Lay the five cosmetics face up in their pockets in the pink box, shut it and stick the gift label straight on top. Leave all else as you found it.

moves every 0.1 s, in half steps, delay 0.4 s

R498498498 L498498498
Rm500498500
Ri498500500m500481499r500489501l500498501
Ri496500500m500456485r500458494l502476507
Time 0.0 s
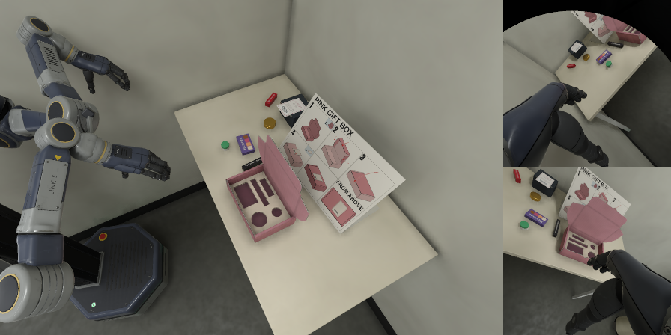C558 R421661348500600500599500516096t515488623i521606624m504606625r487607622l472604602e399628267 L372658432500600500401500484096t515512623i521394624m504394625r487393622l472396602e381626370

Ri495500500m502445462r502437467l506446496
Rm502459456r503449447l507439468
Ri498500500m502482469r502476456l505461455
Rl501489465
Rm500499493r500500496l500501484
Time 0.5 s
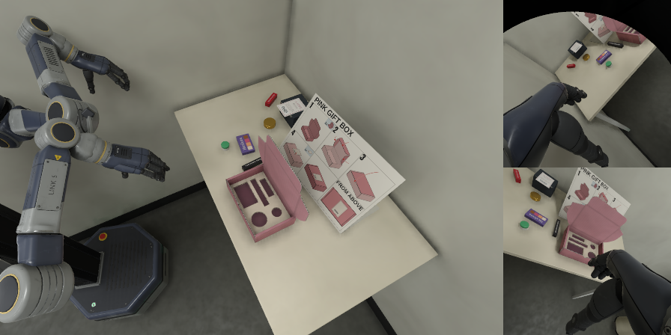C558 R421661348500600500599500516081t515488623i517606624m504562609r488563614l474577609e399628267 L372658432500600500401500484096t515512623i521394624m504394625r487393622l472396602e381626370

R498500500r500500498l500501494
Rr500501496l501500497 Lm500502500
Li498500500m500519499r500511501l500502501
Rr500500498 Li496500500m500544485r500542494l502524507
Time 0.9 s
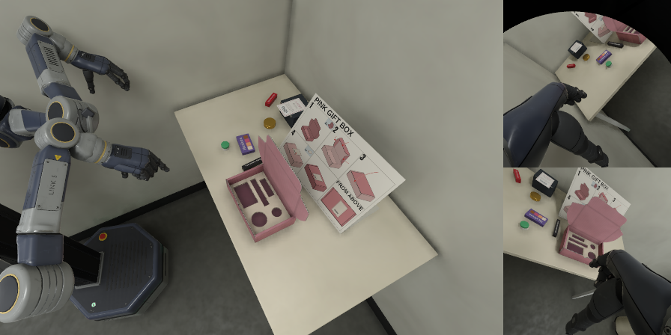C558 R421661348500600500599500516072t515488623i516605624m506544578r490539570l478539563e399628267 L372658432500600500401500484096t515512623i521394624m504394625r487393622l472396602e381626370

Rr500500499 Li495500500m502555462r502564467l506554496
Lm502541456r503551448l507561468
Li498500500m502518469l505539455
Ll501511465
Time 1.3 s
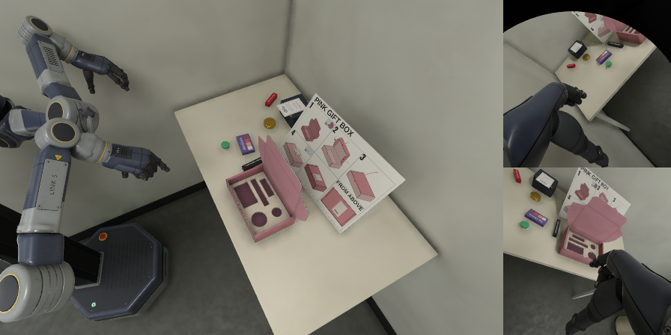C558 R421661349500600500599500516072t515488623i516605624m506543575r490540567l479539560e399628268 L372658432500600500401500484092t515512623i519394624m504416623r487409622l472402605e381626370

L498500500m500501494l500499484
Lm500500495r500500495l500499494
R498494498 L498496500l501500497
R498484498e500486500 L496484498e500486498
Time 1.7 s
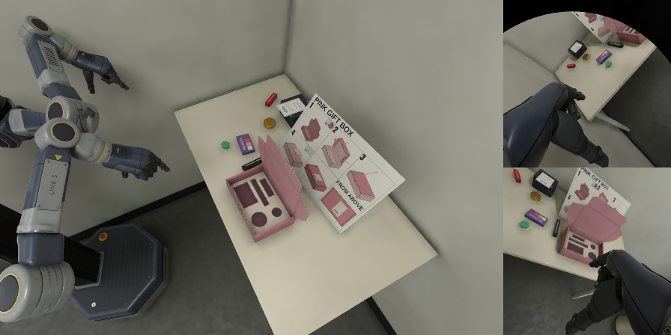C558 R421661348500600500599500516072t515488623i516605624m506543575r490540566l479539560e399628268 L372658432500600500401500484071t515512623i516395624m506456579r490460571l479462566e381626370

R498470498e500470500 L496468498e500470498
R496458498e500462500 L498458498e500462498
R496448498e500458502 L498450498e500460500
R498450500e500458502 L498450498e500458500
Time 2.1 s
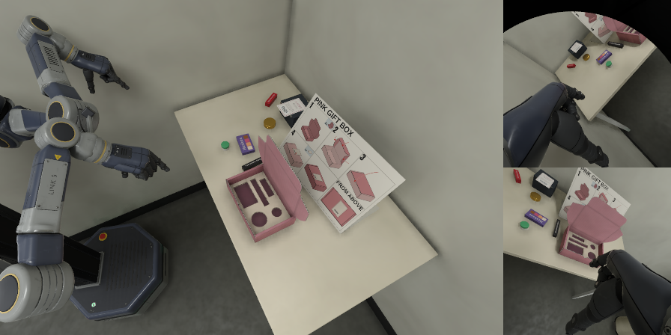C558 R422659348500600500599500516072t515488623i516605624m506543575r490540566l479539560e399627268 L372656433500600500401500484072t515512623i516394624m506456574r490460567l479461560e381624370

R498458500e500460502 L498456500e500460500
R498462500e500462500 L498462500e500462498
R498462498e500464500 L498462498e500464498
R498462498e500464500 L496462498e500464498
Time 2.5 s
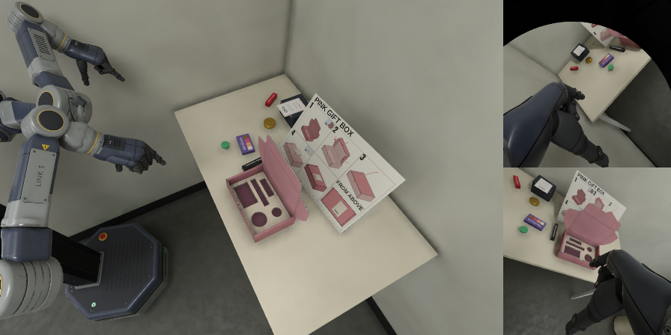C558 R421649348500600500599500516072t515488623i516605624m506543575r490540566l479539560e399617268 L372646432500600500401500484072t515512623i516394624m506456574r490460566l479461560e381615370

R498462498e502466500 L496464498e502466500
R498458498e502462500 L498460498e502462500
R498456500e500458500 L498456500e500460498
R498462500e500462500 L498462500e500464498
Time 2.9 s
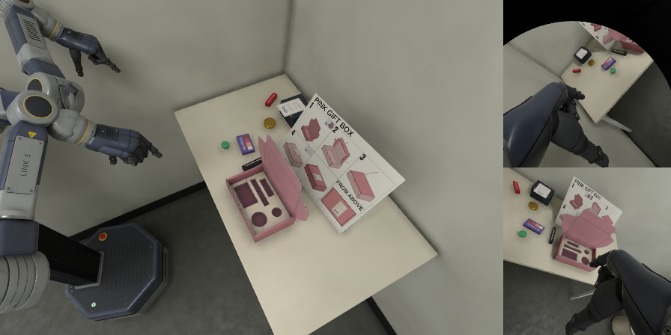C558 R421640348500600500599500516072t515488623i516605624m506543575r490540566l479539560e399609268 L372637433500600500401500484072t515512623i516394624m506456574r490460566l479461560e380606370

R496476498e502470498 L496474498e502470498
R496490498
R498498498
hold
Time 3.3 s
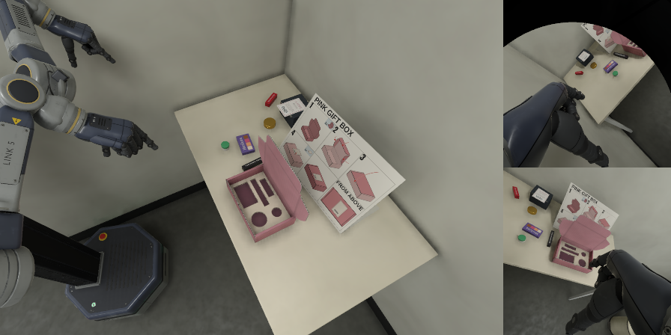C558 R422631349500600500599500516072t515488623i516605624m506543575r490540566l479539560e399600268 L372628433500600500401500484072t515512623i516394624m506456574r490460566l479461560e380597370

hold
hold
hold
B503500500
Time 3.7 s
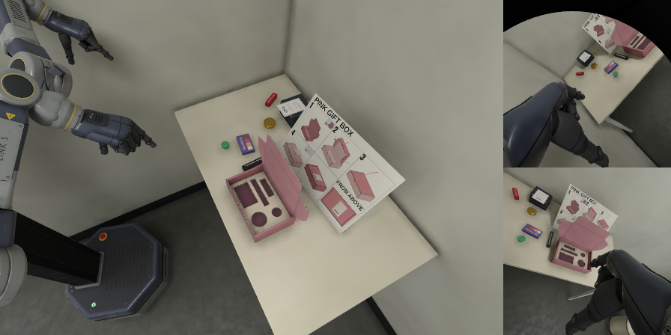C558 R421630348500600500599500516072t515488623i516605624m506543575r490540566l479539560e399598267 L372627432500600500401500484072t515512623i516394624m506456574r490460566l479461560e381596370

B509500500
B516500501
B522499501
B528499501
B533499501
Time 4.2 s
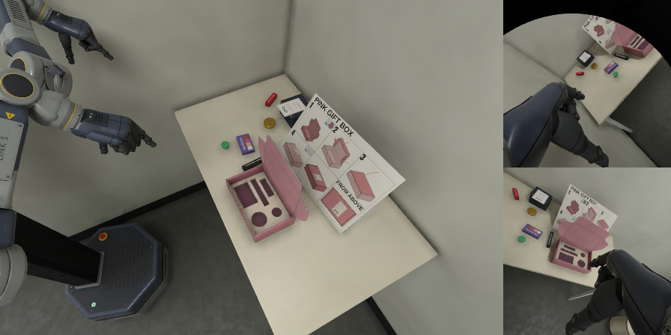C558 R422630348500600500599500516072t515488623i516605624m506543575r490540566l479539560e401598268 L372627433500600500401500484072t515512623i516394624m506456574r490460566l479461560e382595370

B538499501
B542499501
L498498500 B546500501
B549500501
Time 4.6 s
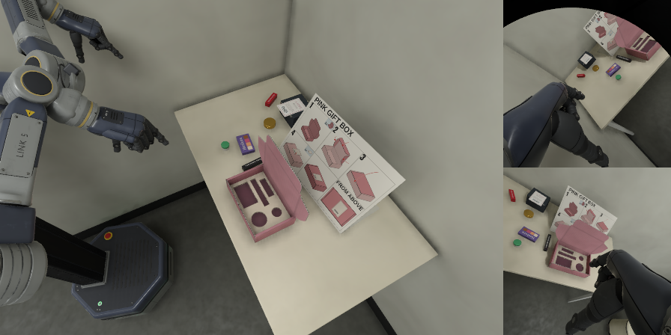C558 R433630350500600500599500516072t515488623i516605624m506543575r490540566l479539560e413598270 L383627434500600500401500484072t515512623i516394624m506456574r490460566l479461560e394596372

B551499502
B553499502
B554499501
B554499501
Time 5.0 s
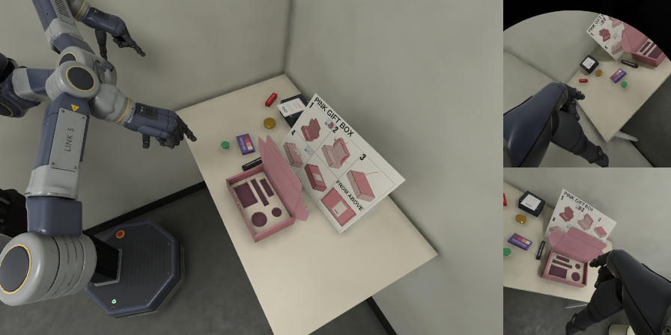C558 R452630354500600500599500517072t515488623i516605624m506543575r490540566l479539560e433598273 L402627437500600500401500483072t515512623i516394624m506456574r490460566l479461560e414596375

B554499502
B553499502
B550499501
B547499501
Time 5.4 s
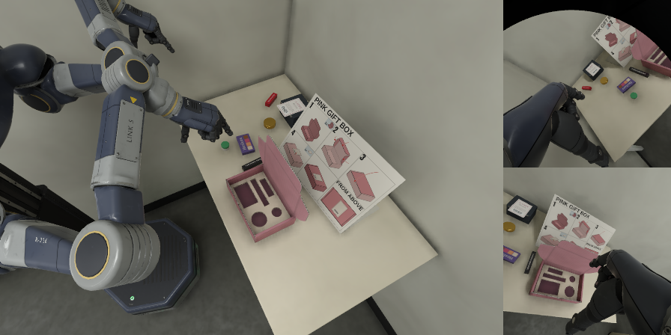C558 R476630358500600500599500517072t515488623i516605624m506543575r490540566l479539560e457598277 L426627442500600500401500483072t515512623i516394624m506456574r490460566l479461560e438595379

B544499502
B540499502
B535499501
B530499500
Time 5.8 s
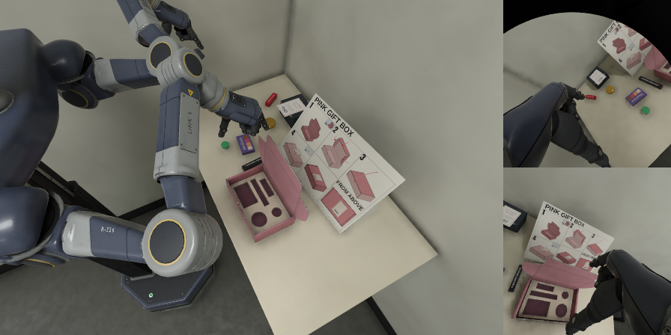C558 R499630362500600500598500518072t515488623i516605624m506543575r490540566l479539560e480598281 L448627446500600500402500482072t515512623i516394624m506456574r490460566l479461560e460595383

B524499500
B518500501
B512500501
B506500500
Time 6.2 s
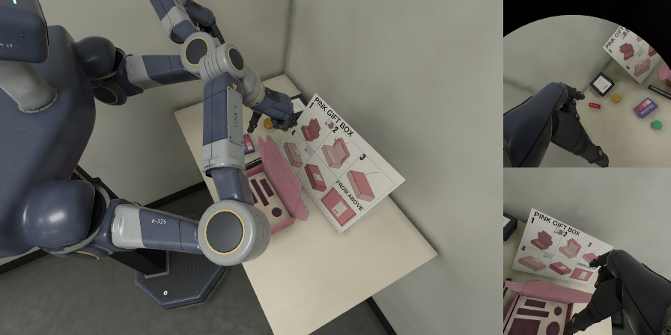C558 R515630365500600500598500518072t515488623i516605624m506543575r490540566l479539560e496598284 L465627449500600500402500482072t515512623i516394624m506456574r490460566l479461560e476595386

hold
hold
hold
hold
